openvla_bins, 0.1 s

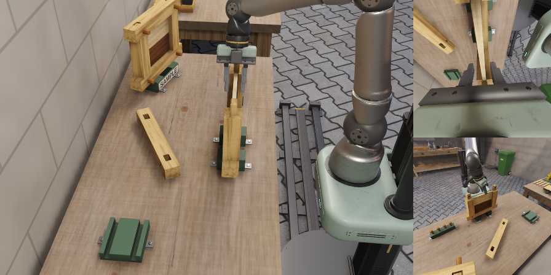R 82 -147 1307, -4 94 33, 100 6 -6, 36. Base. Camera 1006, 0 -76 -65

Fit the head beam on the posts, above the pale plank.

116 123 126 137 122 126 83 128 128 128
